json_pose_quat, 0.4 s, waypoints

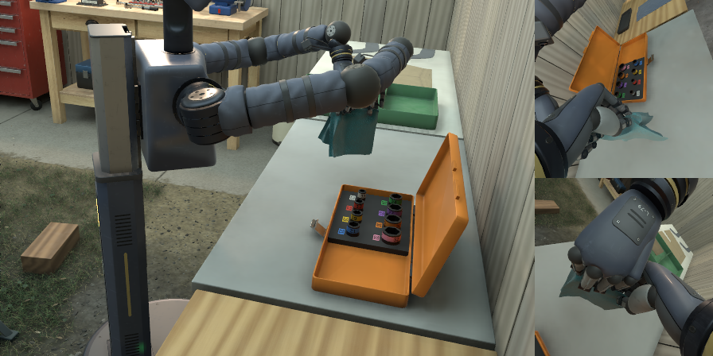R 598 8 213, 0 0 -100, 7 100 0, 0, tips 13 36 124, 21 50 125, 2 51 125, -13 47 122, -27 49 109. L 512 13 215, 0 -1 -100, 7 100 -1, 0, tips 14 -36 124, 21 -50 126, 3 -49 126, -13 -47 122, -28 -49 109. Base. Camera -197 -1342 726, 31 84 -44, 95 -32 5
{"right": {"position": [0.598, 0.008, 0.213], "rotation": [0.001, 0.037, 0.999, 0.001], "gripper": 0.000, "thumb": [0.013, 0.036, 0.124], "index": [0.021, 0.050, 0.125], "middle": [0.002, 0.051, 0.125], "ring": [-0.013, 0.047, 0.122], "little": [-0.027, 0.049, 0.109]}, "left": {"position": [0.512, 0.013, 0.215], "rotation": [0.001, 0.034, 0.999, -0.003], "gripper": 0.000, "thumb": [0.014, -0.036, 0.124], "index": [0.021, -0.050, 0.126], "middle": [0.003, -0.049, 0.126], "ring": [-0.013, -0.047, 0.122], "little": [-0.028, -0.049, 0.109]}, "base": [0.000, 0.000, 0.000]}

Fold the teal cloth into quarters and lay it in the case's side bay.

{"right": {"thumb": [0.019, 0.068, 0.109], "index": [0.019, 0.031, 0.116], "middle": [0.004, 0.041, 0.120], "little": [-0.027, 0.050, 0.109]}, "left": {"position": [0.512, 0.014, 0.215], "rotation": [0.001, 0.037, 0.999, -0.003], "thumb": [0.019, -0.068, 0.109], "index": [0.019, -0.031, 0.117], "middle": [0.005, -0.039, 0.121], "ring": [-0.013, -0.047, 0.121]}, "base": [0.000, 0.000, -0.026]}
